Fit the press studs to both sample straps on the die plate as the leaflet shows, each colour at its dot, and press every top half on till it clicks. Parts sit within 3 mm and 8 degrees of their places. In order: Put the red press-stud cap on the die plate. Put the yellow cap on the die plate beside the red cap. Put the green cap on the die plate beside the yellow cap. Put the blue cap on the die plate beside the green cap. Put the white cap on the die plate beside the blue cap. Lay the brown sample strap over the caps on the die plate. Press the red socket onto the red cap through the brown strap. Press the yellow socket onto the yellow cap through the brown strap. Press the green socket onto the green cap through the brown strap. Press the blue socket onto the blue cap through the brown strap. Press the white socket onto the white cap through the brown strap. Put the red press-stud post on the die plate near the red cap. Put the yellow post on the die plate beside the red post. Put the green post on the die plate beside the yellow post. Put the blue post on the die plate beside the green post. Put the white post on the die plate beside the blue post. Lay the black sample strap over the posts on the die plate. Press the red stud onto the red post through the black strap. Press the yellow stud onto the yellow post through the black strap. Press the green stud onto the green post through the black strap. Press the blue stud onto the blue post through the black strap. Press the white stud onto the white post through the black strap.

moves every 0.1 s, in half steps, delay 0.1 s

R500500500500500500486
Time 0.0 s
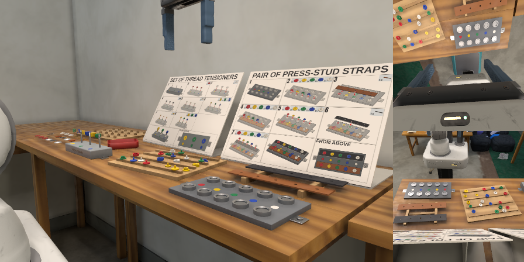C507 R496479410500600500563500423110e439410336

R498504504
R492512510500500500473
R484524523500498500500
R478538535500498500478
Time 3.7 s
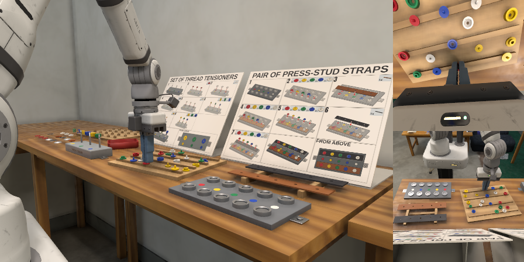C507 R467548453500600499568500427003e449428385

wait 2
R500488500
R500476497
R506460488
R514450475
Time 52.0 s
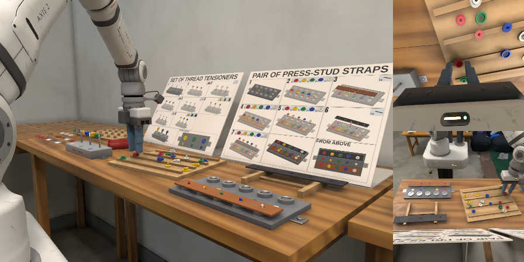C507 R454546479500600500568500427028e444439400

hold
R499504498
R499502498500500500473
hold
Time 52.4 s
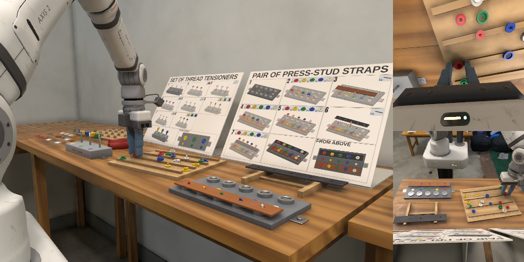C507 R454548479500600500568500427028e444440400

hold
hold
hold
hold
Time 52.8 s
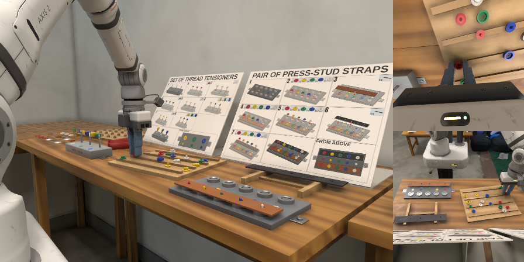C507 R454548479500600500568500427018e444440400

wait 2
R500488500
R502476496
R509460484
R518452466
R534452440
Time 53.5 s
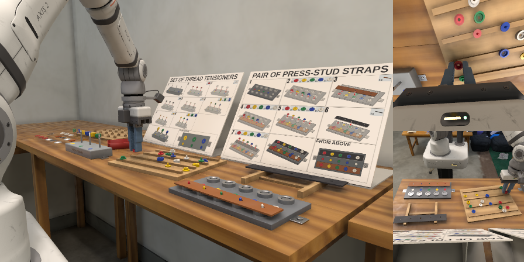C507 R455544478500600500568500427018e444437398

R545462417
R551474406
R552482403
R553488402
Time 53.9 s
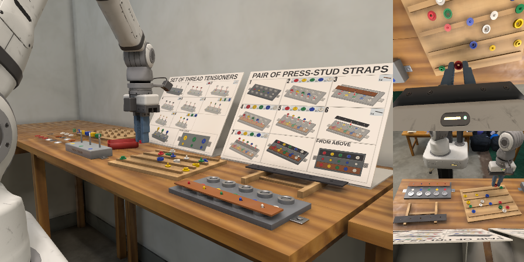C507 R463536462499600500568501427018e446427385

R553492402
R553498402
R553500404
R554502403
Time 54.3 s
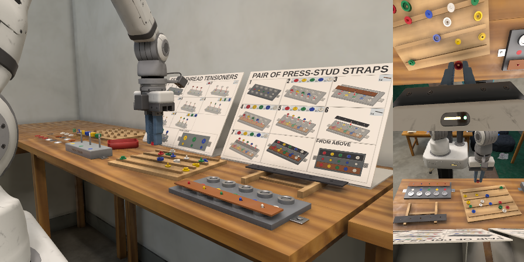C507 R474534441499600500568501427018e449419371

R553504402
R553508402
R551510406
R546512416
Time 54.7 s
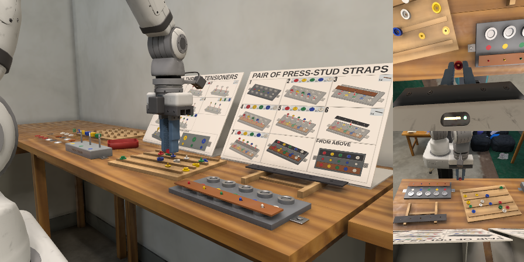C507 R486535421499600500568501427018e451415359

R537514430
R527516452
R517514471
R508508487
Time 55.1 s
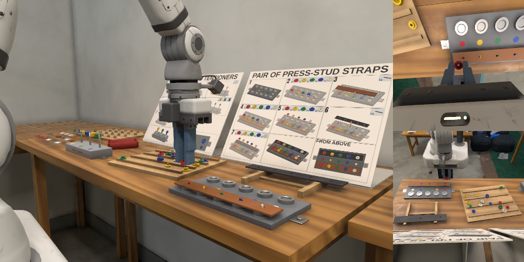C507 R494538406499600500568501427018e453414353

hold
hold
hold
R500512500
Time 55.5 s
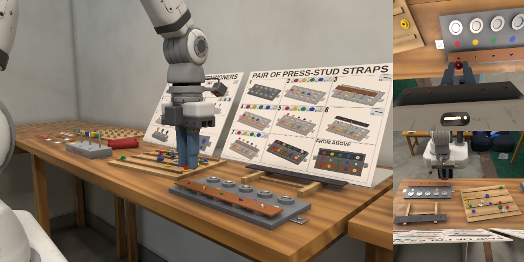C507 R495539404499600500568500427018e453414353

R500526500
R500532500
R500528500
R500520500
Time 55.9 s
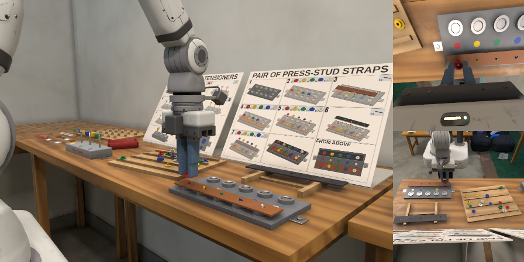C507 R495544404499600500568500427018e456415356

R500514500
R500514500
R500516500
R500520500
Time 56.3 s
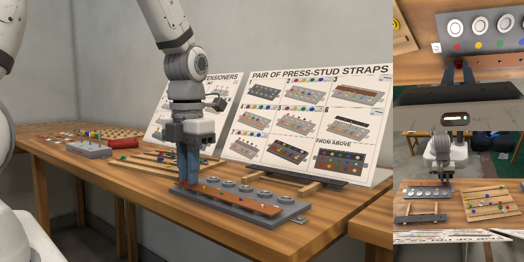C507 R495547404499600500568500427018e457416358

R500526500
R500530500
R500532500
R500532500
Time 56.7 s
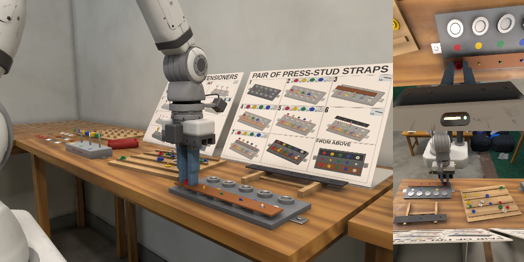C507 R495547404500600500568500427018e458416358

R500528500498500501500
R500518500
R500506500
R499498498
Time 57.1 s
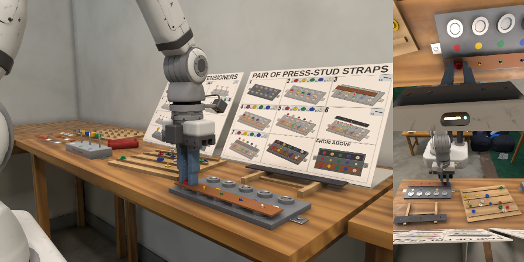C507 R495548404500600500568500426018e458417359

R499494498
R500492500
hold
hold
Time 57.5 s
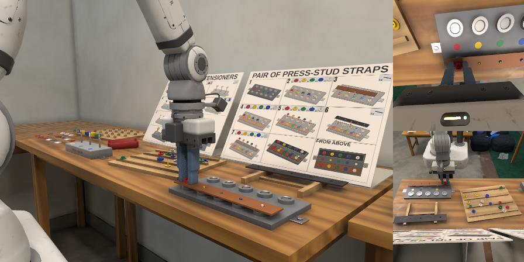C507 R495547404499600500568500426018e457416358

hold
R500504500
R500508500500500500510
R500506500500500500509
hold
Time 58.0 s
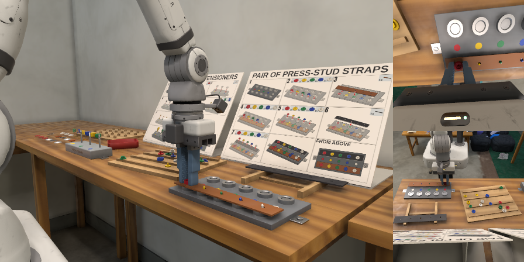C507 R495548404499600500568500426020e458417358

hold
R499498498
R499490498
R500478503
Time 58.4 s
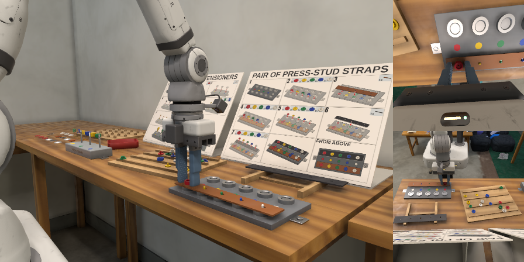C507 R495547404499600500568500426027e458417358

R502460513
R502448528
R504452558
R506464586
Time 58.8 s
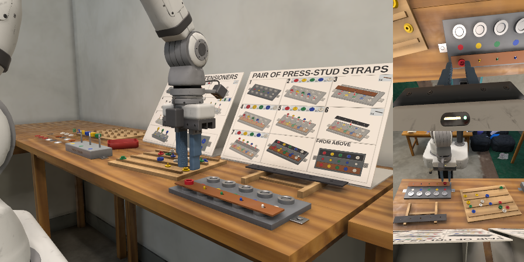C507 R495538408499600500568500426027e455415355

R509482604
R509496606
R509508606
R509514604
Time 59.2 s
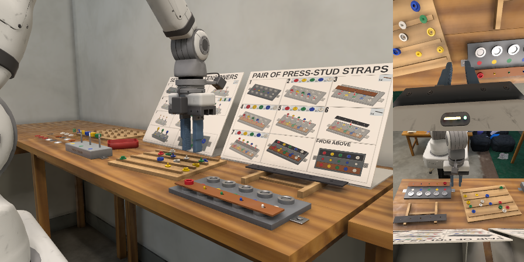C507 R497535430499600499568500426027e457419365

R507520590
R504522573
R504522548
R503520529
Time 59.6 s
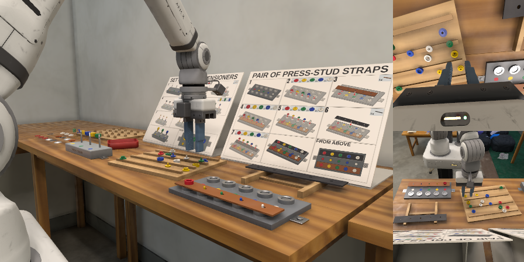C507 R498540447499600499568500426027e461427379

R502512513
hold
hold
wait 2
R502512499
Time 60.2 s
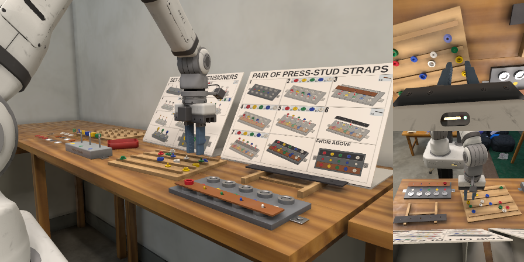C507 R499542450499600500568500426027e463430383

R502526499
R502532499
R500526500
R499520498
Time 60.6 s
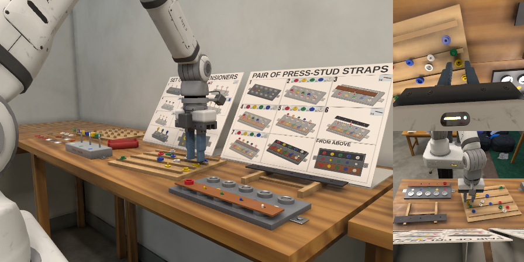C507 R499547450499600500568500426027e464431384

R500516500
R500510500
hold
hold
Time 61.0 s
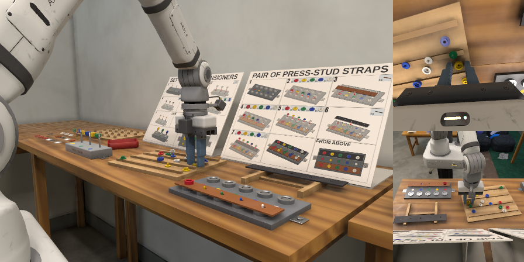C507 R499550450499600500568500426027e465433386

R500500500500500500473
hold
hold
hold
hold
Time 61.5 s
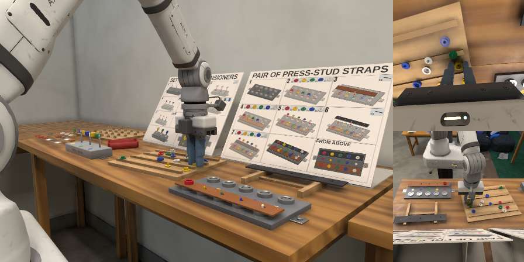C507 R499550450499600500568500426019e465433386

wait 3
R499490498
R500476497
R501460487
R502450474
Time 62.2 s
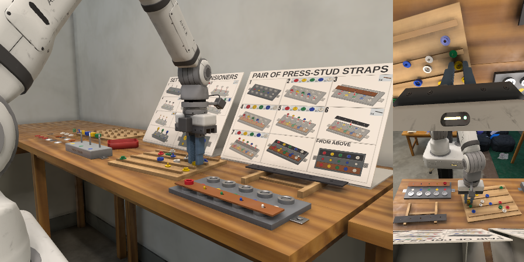C507 R499548450499600500568500426018e464432385

R504450446
R504454422
R505466406
R506478401
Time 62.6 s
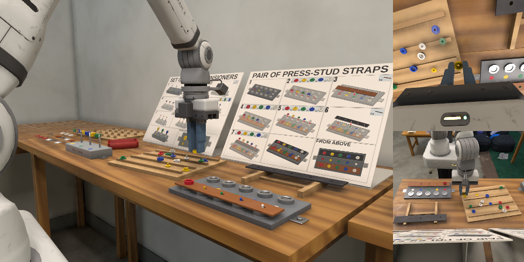C507 R500538439499600500568500426018e461424374

R508490399
R508496399
R505502399
R506506401
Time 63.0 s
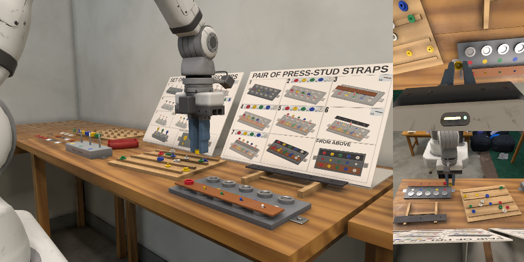C507 R501535418499600500568501426018e458417360

R505510413
R505514431
R503516452
R503514469
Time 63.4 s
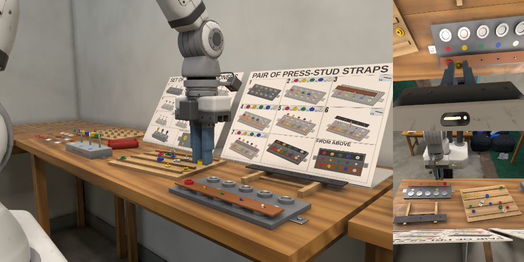C507 R502537400499600500568501426018e455414351

R502510486
R500504497
hold
hold
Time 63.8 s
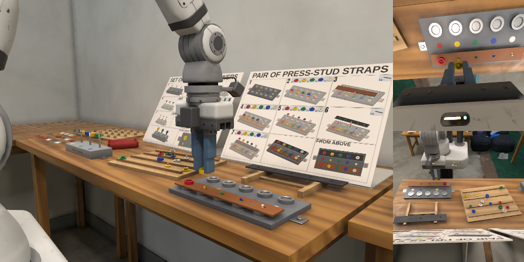C507 R503539396499600500568500427018e456414350

R500512500
R500526500
R500532500
R500526500
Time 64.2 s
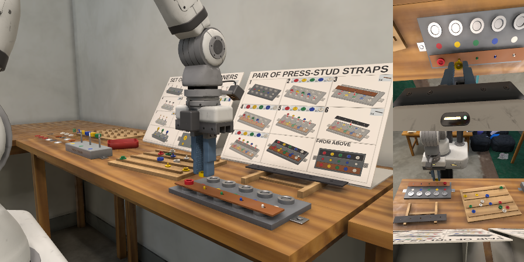C507 R503541396499600500568500426018e457415352

R500520500
R500516500
R500516500
R500516500
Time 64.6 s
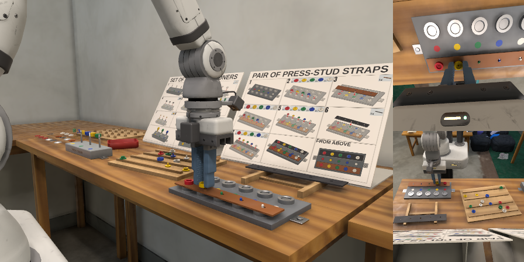C507 R503546396499600500568500426018e460416354

R500520500
R500528500
R500530500
R500532500
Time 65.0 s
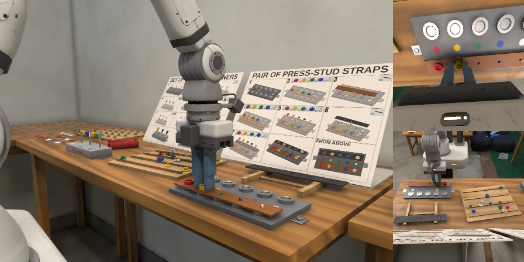C507 R503547396500600500568500426018e461416355

R500532500
R500528500
R500518500
R499506498
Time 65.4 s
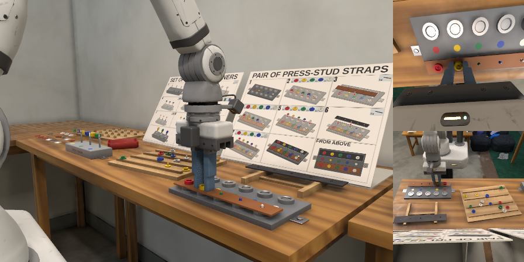C507 R503548396500600500568500426018e461417355

R500500500
R500496500
hold
hold
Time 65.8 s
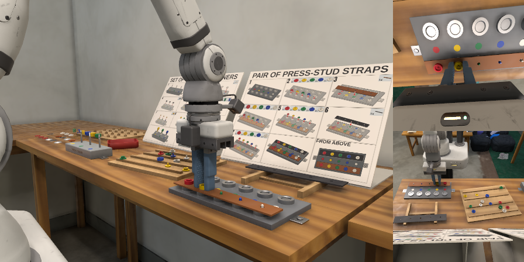C507 R503547396499600500568500426018e460416355

hold
R500502500
R499504498500500500510
R499502498500500500509
hold
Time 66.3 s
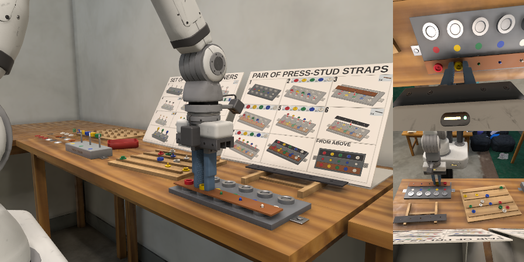C507 R503548396499600500568500426018e461416355

hold
hold
R500490500
R500478503
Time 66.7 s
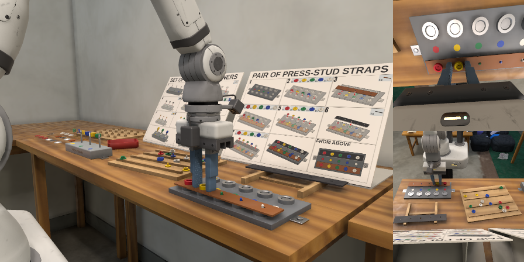C507 R503547396499600500568500426027e461416355

R496464515
R491456536
R483458563
R476466585
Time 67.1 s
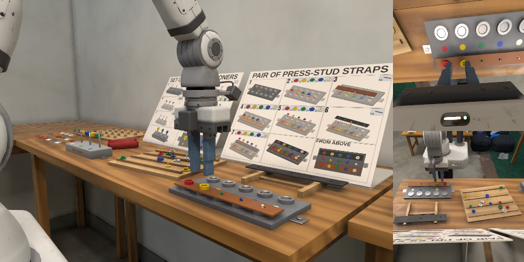C507 R501540401499600500568500426027e457415353

R471478598
R472486603
R472492603
R474496602
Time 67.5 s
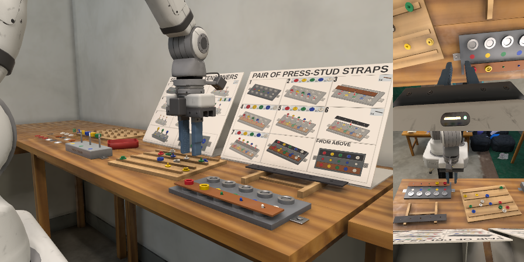C507 R496535422500600499568500426027e456417360

R472500603
R471502601
R471504601
R474506602
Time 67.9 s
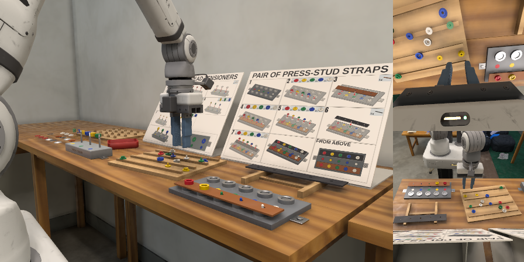C507 R489535443500600499568500427027e456422373

R474508602
R471510601
R471512601
R473514597
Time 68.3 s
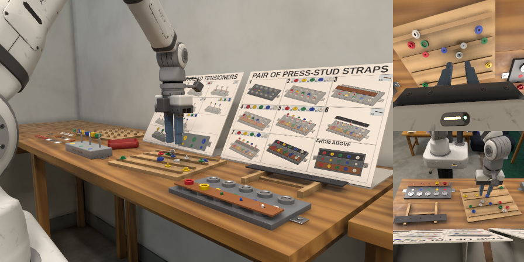C507 R483537465500600499568500426027e456431387

R478516587
R480516573
R486514549
R490514531
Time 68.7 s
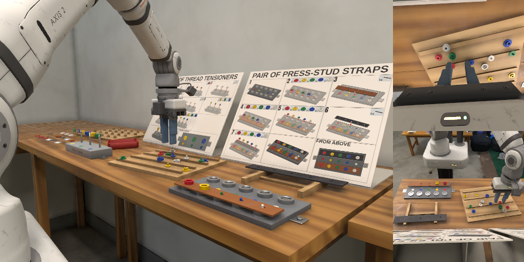C507 R479540482499600499568500426027e455442400

hold
hold
hold
R500500500
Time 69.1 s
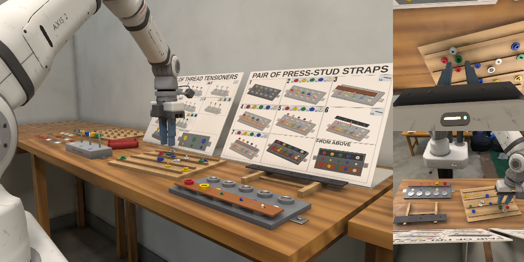C507 R478542484499600499568500427027e455445403

hold
R500506500
R500518500
R500528500
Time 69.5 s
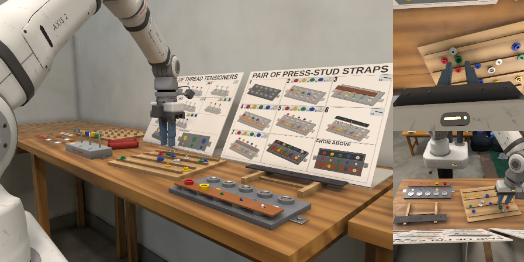C507 R478543485499600500568500427027e455445403

R500530500
R502524499
R500518500
R500512500
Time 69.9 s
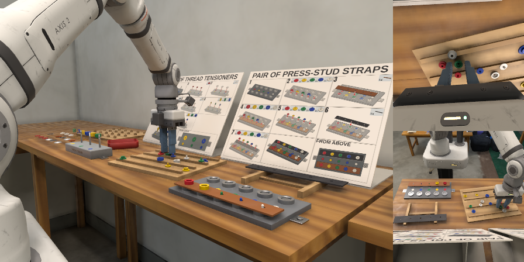C507 R478549485499600500568500427027e455447405

hold
R500502500
R500500500500500500473
hold
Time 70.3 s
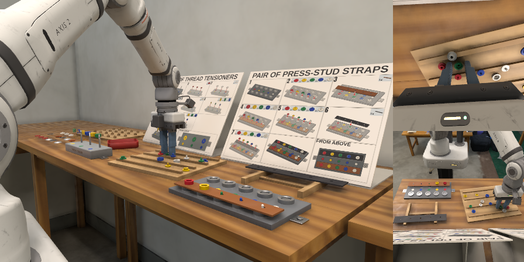C507 R478550485499600500568500427027e456448405

hold
hold
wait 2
R500488500
R502476496
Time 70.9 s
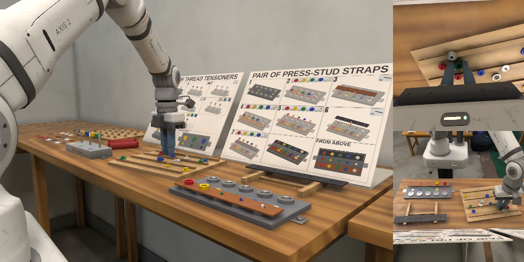C507 R478550485499600500568500427018e456448405

R507460478
R512454458
R522454431
R531462408
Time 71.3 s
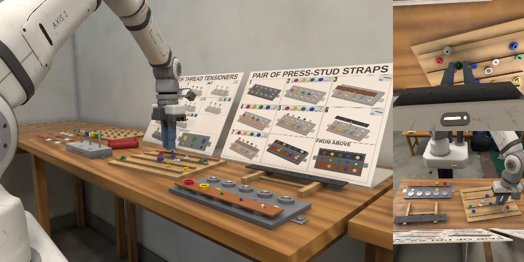C507 R479543480499600500568500427018e455442400

R535472393
R535480390
R535486390
R537490389
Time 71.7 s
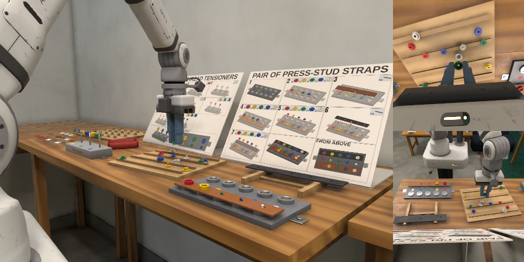C507 R486536459499600500568501427018e457429385

R537492389
R537494389
R535498390
R535500390
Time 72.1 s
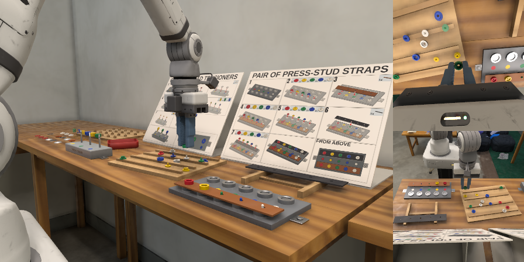C507 R494535436499600500568501427018e457421370

R538502390
R538502390
R538506390
R535508393
